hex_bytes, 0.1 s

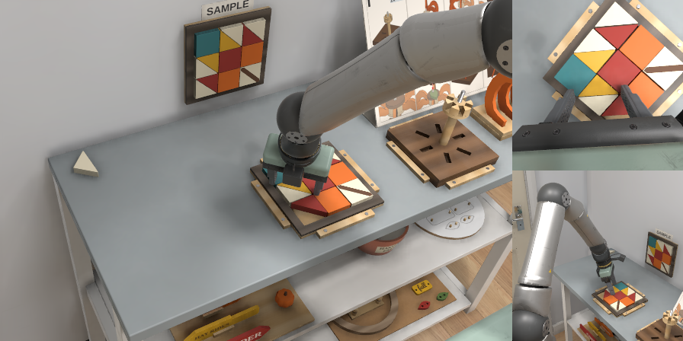R 134 788 765, 9 95 31, 97 0 -26, 72. Camera 823, 6 70 71, 100 -8 0

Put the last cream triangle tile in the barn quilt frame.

800800800800800800597
